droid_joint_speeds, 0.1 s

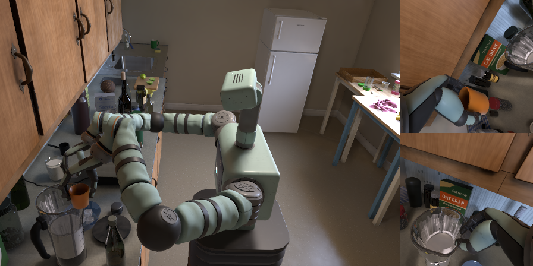R joints 75 33 -45 82 85 -80 84, 577 5 346, -5 49 -87, 99 11 0, 14, tips 14 25 104, 18 47 104, 3 58 106. L joints 97 66 -61 110 121 -142 118, 472 245 465, 3 34 -94, -97 -23 -12, 42, tips 14 -12 104, 18 -67 105, 3 -66 105. Torso joints 411. Base. Camera 215 881 1036, -6 -86 -50, -100 3 7

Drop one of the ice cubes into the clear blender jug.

[0.08, -0.54, -0.17, -0.53, -0.41, 0.31, -0.05, 1.00, 0.000, 0.000, 0.000, 0.000, 0.000, 0.000, 0.000, 0.000, 0.000, 0.02, 0.00, -0.01, 0.01, 0.02, -0.01, 0.02, 0.66, 0.000, 0.000, 0.000, 0.000, 0.000, 0.000, 0.000, 0.000, 0.000, 0.000, 0.000, 0.000, 0.00]
